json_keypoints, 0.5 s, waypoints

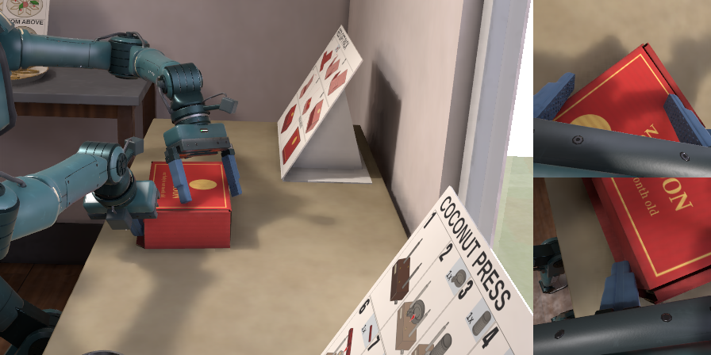R 372 -92 24, 22 58 -78, 97 -23 10, 0. L 499 -61 75, 23 -51 -83, -77 -61 16, 109. Base. Camera 427 -1299 574, 13 93 -35, 99 -12 3
{"right": {"points": [345.9, -162.4, 117.3, 362.7, -90.1, 22.5, 382.0, -94.7, 24.5]}, "left": {"points": [471.1, -0.4, 174.6, 449.2, -100.9, 85.0, 549.3, -21.4, 64.9]}, "base": [0.0, 0.0, 0.000]}

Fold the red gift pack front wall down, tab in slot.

{"right": {"points": [345.8, -162.5, 115.2, 362.7, -90.1, 20.5, 382.1, -94.6, 22.6]}, "left": {"points": [474.8, -1.6, 174.8, 447.3, -100.4, 84.9, 547.2, -21.4, 61.0]}, "base": [0.0, 0.1, 0.000]}
